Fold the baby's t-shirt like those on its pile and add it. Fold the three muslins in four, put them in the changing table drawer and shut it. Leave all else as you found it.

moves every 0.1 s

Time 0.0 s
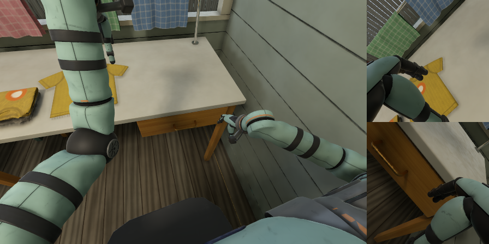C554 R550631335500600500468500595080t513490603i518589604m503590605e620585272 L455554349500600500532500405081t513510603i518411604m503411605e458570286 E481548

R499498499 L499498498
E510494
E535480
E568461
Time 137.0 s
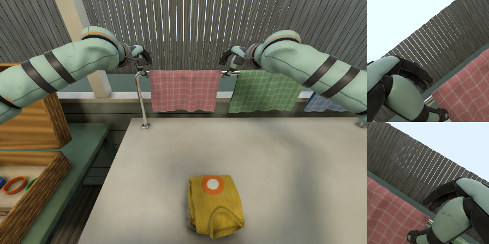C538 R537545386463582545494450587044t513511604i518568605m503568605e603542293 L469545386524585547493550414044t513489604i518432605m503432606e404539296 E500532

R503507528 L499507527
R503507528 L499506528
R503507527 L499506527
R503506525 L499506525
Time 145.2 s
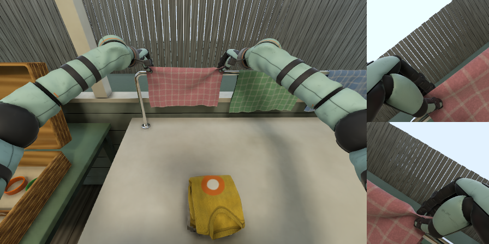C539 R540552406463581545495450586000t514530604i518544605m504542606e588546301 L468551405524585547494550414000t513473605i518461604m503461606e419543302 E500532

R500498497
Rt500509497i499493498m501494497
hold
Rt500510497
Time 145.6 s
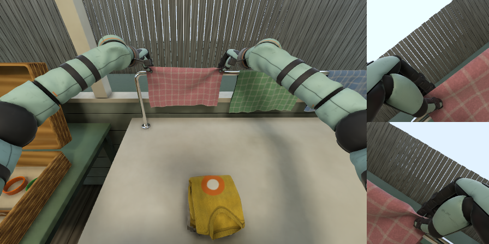C538 R540552406463581545495450586000t514530604i517544605m504541606e588546301 L468551406524585547494550414000t513473605i518461604m503461606e418542302 E500532

Rm500494497
hold
R499498497i500493497
L499498497
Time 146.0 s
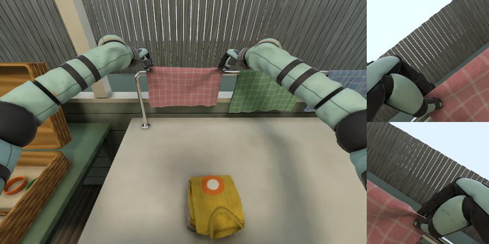C539 R540552406463581545495450586000t514530604i517543605m503541606e588546301 L468551405524585547494550414000t513473605i518461604m503461606e418542302 E500532

R500498498
L500499498
hold
hold
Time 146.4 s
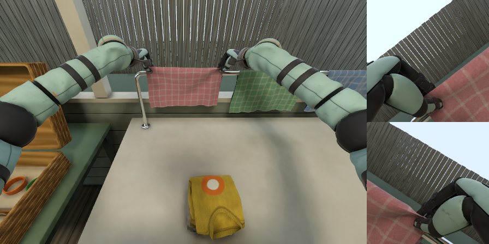C539 R540552406463581545495450586000t514530604i517543605m503541606e588546301 L468552405524585547494550414000t513473605i518461604m503461606e418543302 E500532

hold
hold
hold
hold
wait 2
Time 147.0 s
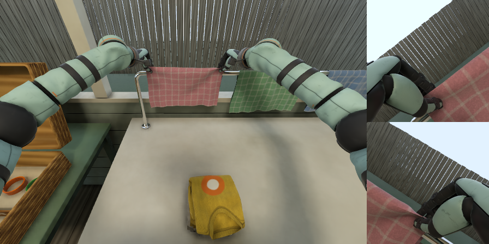C538 R540552406463581545495450586000t514530604i517543605m503541606e588546301 L468552405524585547494550414000t513473605i518461604m503461606e418543302 E500532

R499494496t500512496i500492496m501493496 L500494496t501485496i499509496m501506497
R498488494t500515495i499490496m501492496 L500489495t502482494i498511495m501506496
R497483493 L500483494m500507496
R496480492e498490499 L500480493i496509496
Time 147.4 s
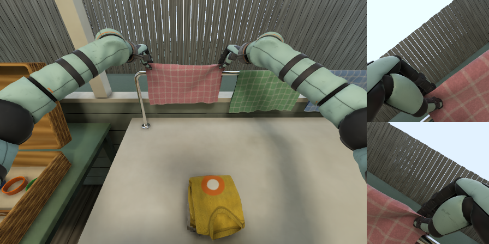C539 R539547404463581545495450586000t514530604i517543605m505541607e589544300 L468547404524585547494550414000t513473605i519462604m502461606e418541302 E500532

R496477491t500515494e498488499 L500477492
R496476490i500490495m499491495e498489499 L501475491t502482494i498511495
R498475490e498488499 L501475491
R499475491 L501475491
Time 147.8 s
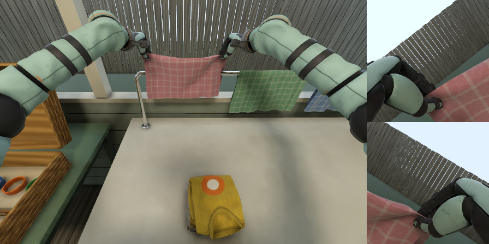C538 R538537401463581545495450586000t514530604i517543605m504541607e589538299 L469537401524585547494550414000t513473605i518462604m502462606e418536301 E500532

R499475490 L500476490
R499475490 L500476490
R499474490 L500475490
R500475490 L499474490
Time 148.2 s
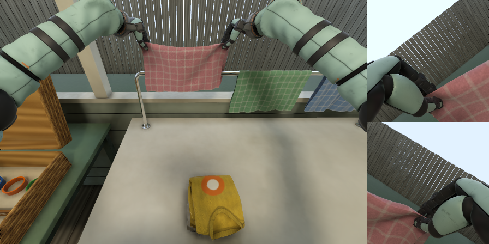C538 R537528398463581545495450586000t514530604i517543605m503541607e589533299 L469528398524585547494550414000t513473605i519462604m502462606e418531300 E500532

R500476489 L500475489i497510495
R500476489 L500475488
R500473488 L500474488
R500472487 L500472488
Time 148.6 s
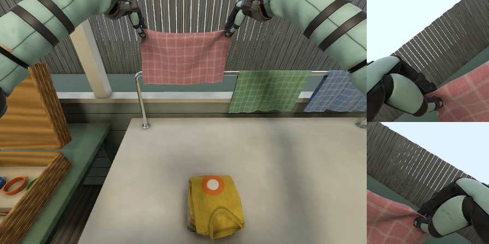C538 R538516393463581545495450586000t514530604i517543605m503541607e589528297 L469516393524585547494550414000t513472605i519462604m503463605e418526299 E500532

R500472486 L500473487
R500474486 L500475486
R500481485 L499480484
R500488483 L499487483e493494494
